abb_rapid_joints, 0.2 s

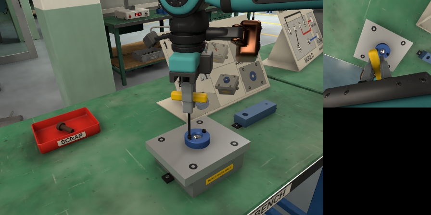R joints -9 4 88 0 88 170, 696 94 177, 0 0 -100, 32 -95 1, 15. Camera 457 479 422, 56 -68 -48, -79 -60 -7
MoveAbsJ [-8.6,4.3,88.0,-0.3,87.5,169.7], vmax, fine, tool0;
g_MoveTo 15.1;

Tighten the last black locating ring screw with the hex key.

MoveAbsJ [-8.5,4.3,87.6,-0.3,87.8,153.0], vmax, fine, tool0;
g_MoveTo 0.0;
